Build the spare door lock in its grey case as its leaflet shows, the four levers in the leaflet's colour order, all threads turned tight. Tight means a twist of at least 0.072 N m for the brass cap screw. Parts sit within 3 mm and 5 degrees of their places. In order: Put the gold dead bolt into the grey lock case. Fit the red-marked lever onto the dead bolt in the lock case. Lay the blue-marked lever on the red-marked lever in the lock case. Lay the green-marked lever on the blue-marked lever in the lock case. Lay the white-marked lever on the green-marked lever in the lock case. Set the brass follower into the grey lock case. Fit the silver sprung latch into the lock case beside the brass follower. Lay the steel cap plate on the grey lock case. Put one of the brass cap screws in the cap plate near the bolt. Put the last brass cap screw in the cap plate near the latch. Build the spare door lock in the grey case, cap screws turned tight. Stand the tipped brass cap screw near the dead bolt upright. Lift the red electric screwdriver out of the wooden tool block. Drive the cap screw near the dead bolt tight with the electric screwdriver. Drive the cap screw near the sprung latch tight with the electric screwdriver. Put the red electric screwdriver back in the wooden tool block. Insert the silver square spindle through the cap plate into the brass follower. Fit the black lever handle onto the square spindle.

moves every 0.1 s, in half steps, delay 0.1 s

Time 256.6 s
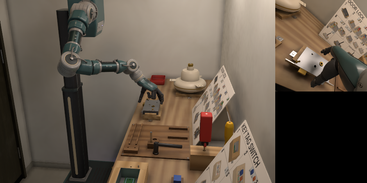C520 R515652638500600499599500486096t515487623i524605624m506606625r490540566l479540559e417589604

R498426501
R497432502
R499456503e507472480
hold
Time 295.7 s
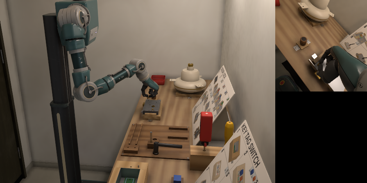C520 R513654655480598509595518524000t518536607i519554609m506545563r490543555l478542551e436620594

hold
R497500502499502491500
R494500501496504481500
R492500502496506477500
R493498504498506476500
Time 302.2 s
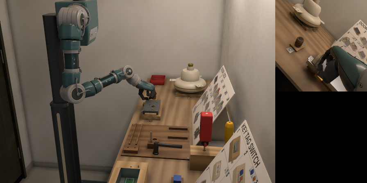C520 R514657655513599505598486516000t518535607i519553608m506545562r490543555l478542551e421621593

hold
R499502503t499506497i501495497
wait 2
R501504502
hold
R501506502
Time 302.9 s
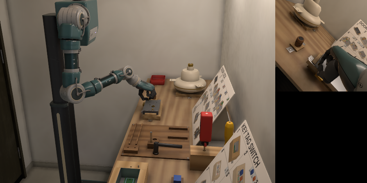C520 R514658655513599505598486516000t517535607i519553608m506545562r490543555l478542551e421621593

R501506502
R501508502
hold
hold
R499504503
R499502503
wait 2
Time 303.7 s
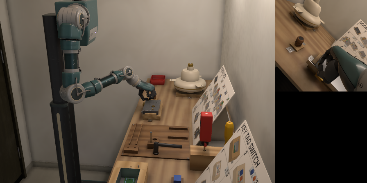C520 R514658655513599505598486516000t517535607i519553608m506545562r490543555l478542551e421621593

Rt500503499i500498499
Rt500500499i500499500
Rt500499500i500501500
Rt500498500i500502500
Rt500497501i500503500
Rt500496500i499504500
Rt500492501i498511500m500499504r500499504l500498503
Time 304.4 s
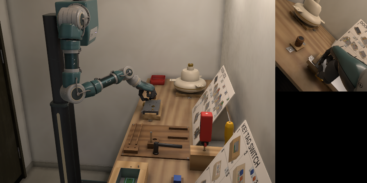C520 R514658655513599505598486516002t516532607i519555608m506545562r490543555l478542551e421621593

Rt500494500i498511500m500498507l500499503
Rt501497500m500498508r500498507l501498506
Rm500500506r500499504l501499503
Ri500501500m500501505
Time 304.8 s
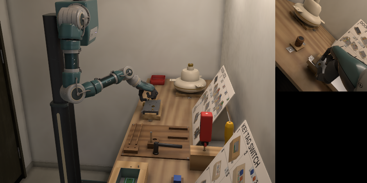C520 R514658655513599505598486516013t517526607i517566608m506542570r490541561l478540555e421621593

Rr500500502l501499503
R498500501r500500502
Rm500500501r500500502
Rr500500502l500500502
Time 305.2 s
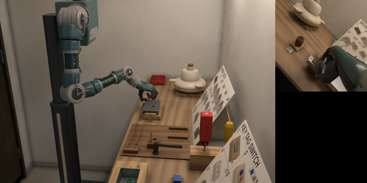C520 R514658655513599505598486516013t517527607i517567608m506543574r490541564l479539558e421621593

R499498503
R499494503
R499488503r500500501
R498482501
R498476501e509498492
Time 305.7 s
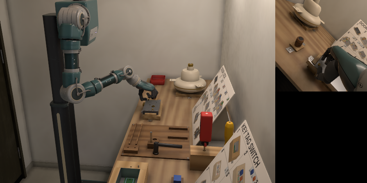C520 R514657655513599505598486516013t517527607i517567608m506543574r490541566l479539560e421621593

R498470501
R499470503
R499480503
hold
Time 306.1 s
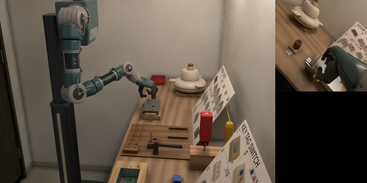C520 R514652655513599505598486516013t517527607i517567608m506543574r490541566l479539560e423620592

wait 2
Rt500500501i500501502m500500501
Rt501494509i500509511m499501512
Rt500481517i500523517m498510532
Rt500470516i504533514m499538547
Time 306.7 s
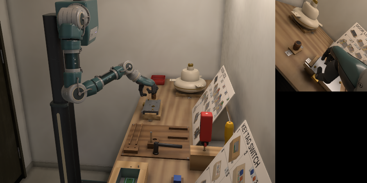C520 R514651655513599505598486516015t518526609i517569612m506543577r490541566l479539560e423620592

Rt499471509i505526506m501560539
Rt498478500i506512500m502546520
Rt498489498i504506498m502528502
Rm500512499
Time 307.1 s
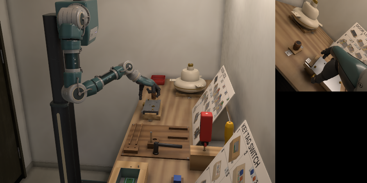C520 R514651655513599505598486516090t517493625i522602625m506595626r490541566l479539560e423620592

Ri501506498
Rm500504500
hold
hold
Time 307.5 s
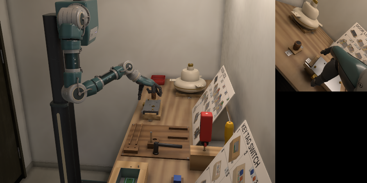C520 R514651655513599505598486516096t516488623i524603625m506606625r490541566l479539560e423620592

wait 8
R500474496499500498500t499504501i500499500m500499500
R502446487501502497500t499511501i500494500m500493500
R507420473501502495500t499516501i500489500m500488500
R510410462502504492500t500514500m500488500
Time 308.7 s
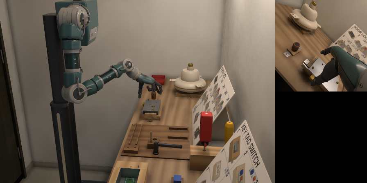C520 R514646653514599505598485516096t515492624i523601626m506604625r490541566l479539560e424620592

R513404454502504492500t500510500i500491499m500488500
R514404448502504492500i500495500m500494500
R517408442501504490500i500494500m500495500e529486458
R520418431501504490500t500503500i500499500m500499500e527482450
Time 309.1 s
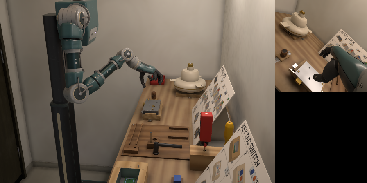C520 R517627644520598507597480513067t515507624i523589625m506590625r490541566l479539560e427619587

R524430422498506489500t500507500i500497500m500498500r500500499l500500499e519480445
R525442414496508489500t500501500m500498500r500499500l500500499e512478445
R528456408493510488500t500498500m500497500l501500500
R529466402491510489500r500500501
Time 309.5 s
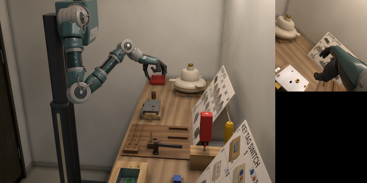C520 R522612628527596505596472510060t515512624i523586625m506588625r490540566l479539559e431615576

R531470401491510489500t500498500
R529470402491508489500
R529472402493508488500
R530474400493508488500
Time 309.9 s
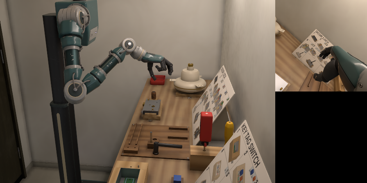C520 R529606607535594498594465505062t515508624i523585625m506586625r490540566l479539560e430609565

R532476399494510494500
R532478399496510500500
R535478399500508507500
R536478398501508513500
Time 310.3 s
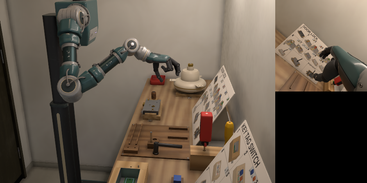C520 R536601586538592493592462501062t515508624i523585625m506586625r490540566l479539560e428602555

R535478397502508515500
R535480397501508518500
R534482398501508518500
R535480397503508517500
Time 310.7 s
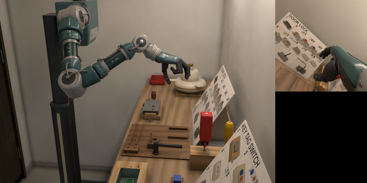C520 R543597565528596492596472495062t515508624i523585625m506586625r490540566l479539560e434592546

R535484397503508517500
R535490397503508517500
R534504398504506519500
R535514399506506519500
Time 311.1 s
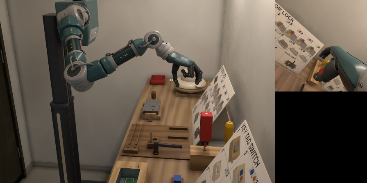C520 R550594543515599494598484490062t515508624i523585625m506586625r490540566l479539560e443583541

R531524409509504520500
R524526426507504517500
R513518458503502510500
R504506486
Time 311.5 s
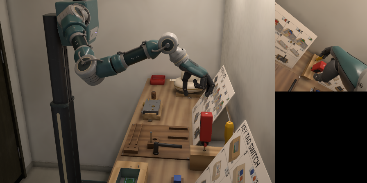C520 R556598524501600500599499486062t515508624i523585625m506586625r490540567l479539560e454577541

hold
hold
hold
R511512480
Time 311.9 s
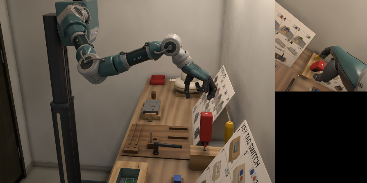C520 R556599522500600500599500486062t515508624i523585625m506586625r490540567l479539560e456577542

R526528457
R530548448499498503500
R525562456
R515574473
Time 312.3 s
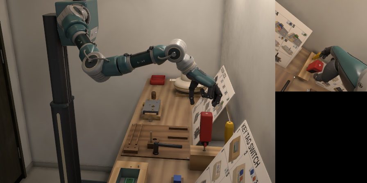C520 R561605515499600500599501486062t515508624i523585625m506586625r490540567l479539560e461575544

R504578491
R497568502
R496552505
R498528504
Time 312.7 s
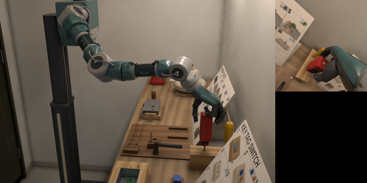C520 R563620511499600500599501487062t515508624i523585625m506586625r490540567l479539560e464578547

hold
hold
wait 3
R496496505r500500499
hold
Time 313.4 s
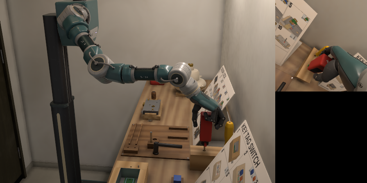C520 R563624511499600500599501487062t515508624i523585625m506586625r490540566l479539560e464579548

hold
Rr500499500
hold
hold
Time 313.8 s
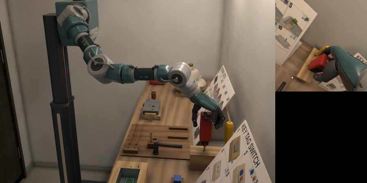C520 R563624511499600500599501487062t515508624i523585625m506586625r490540566l479539560e464579548

Rt500505500i500495500m500495500
hold
Rt500505500i500495500m500495500
Rt500504500i500495500m500495500r500501500
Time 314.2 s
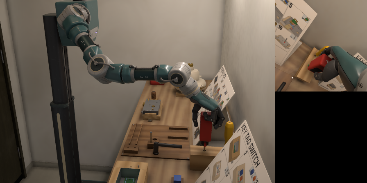C520 R563624511499600500599501487054t515512624i523581625m506581625r490540566l479539560e464579548

Rt500504500i500495500m500495500
Rt500504500i500495500m500495500
Rt500504500i500495500m500495500
Rt500504500i500495500m500495500
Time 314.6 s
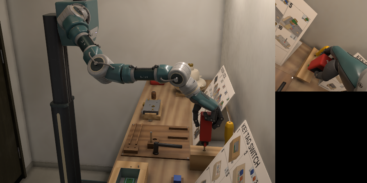C520 R563624511499600500599501487044t515517624i523575625m506576625r490540567l479539560e464579548

Rt500504500i500498500m500495500
Rt500504500i500501500m500501500
Rt500506499i500497499m500497499r500500499
Rt501518496i499490498m500491497r500500497l500500498
Rt503529492i499483497m499484495l500500497
Ri499484497r500500497
